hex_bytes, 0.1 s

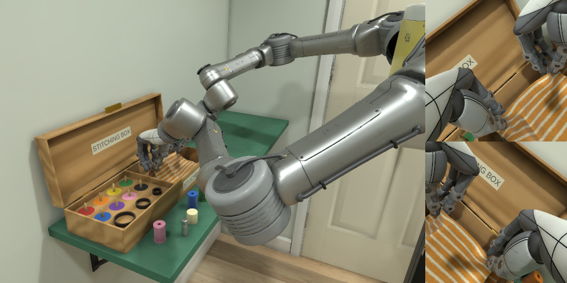R -107 424 935, -18 98 2, -97 -18 17, 0, tips 18 45 133, 24 59 135, 6 59 135, -11 54 132. L -160 423 816, -12 98 12, 77 17 -61, 0, tips 17 -42 135, 25 -55 136, 6 -54 136, -12 -51 132. Base. Camera 498, 1 39 92, 100 -3 0

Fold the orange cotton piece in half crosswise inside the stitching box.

7FF7F37E4800800800FFF80080D7F880080080080080080080080080080980B7E5800800800FFF800800800800800800800800800800800800800800800
